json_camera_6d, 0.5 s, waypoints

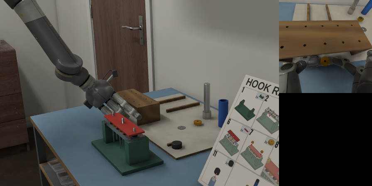R -53 83 1464, 69 62 37, 30 22 -93, 37, tips 0 -31 157, 30 124 157, 0 29 160, -30 123 158. Base. Camera 540, -5 -95 -31
{"arm": {"position": [-0.053, 0.083, 1.464], "rotation": [0.660, -0.751, 0.034, 0.302, 0.224, -0.927], "gripper": 0.037, "thumb": [0.000, -0.031, 0.157], "index": [0.030, 0.124, 0.157], "middle": [0.000, 0.029, 0.160], "ring": [-0.030, 0.123, 0.158]}, "base": [0.000, 0.000, 0.000]}

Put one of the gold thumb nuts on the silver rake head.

{"arm": {"position": [-0.054, 0.086, 1.464], "rotation": [0.660, -0.751, 0.037, 0.303, 0.221, -0.927], "gripper": 0.023, "thumb": [0.000, -0.028, 0.157], "index": [0.030, 0.124, 0.158], "middle": [0.000, 0.019, 0.160], "ring": [-0.030, 0.125, 0.157]}, "base": [0.000, 0.000, 0.000]}
